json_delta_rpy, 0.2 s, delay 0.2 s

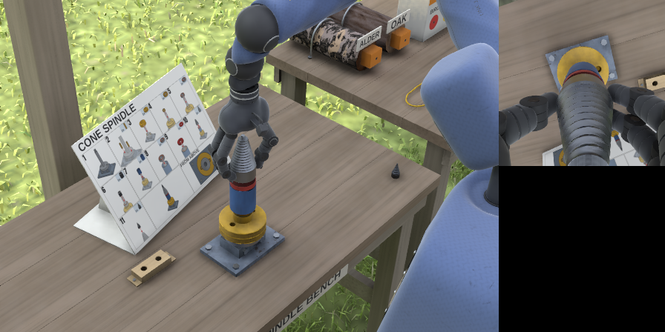R 654 -97 247, 0 1 -100, 34 94 1, 48, tips 0 -35 176, 15 36 178, -15 35 178. Base. Camera -255 856 1297, 53 -57 -62, -73 -69 1

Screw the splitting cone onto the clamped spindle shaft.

{"arm": {"position": {"x": -1.0, "y": 0.0, "z": -3.1}, "rotation": {"roll": -0.1, "pitch": 0.0, "yaw": -17.0}, "grip": 0.22, "thumb": {"thumb_x": 0.0, "thumb_y": -12.2, "thumb_z": 4.3}, "index": {"index_x": 0.0, "index_y": 11.6, "index_z": 3.7}, "middle": {"middle_x": 0.0, "middle_y": 10.0, "middle_z": 3.7}}}
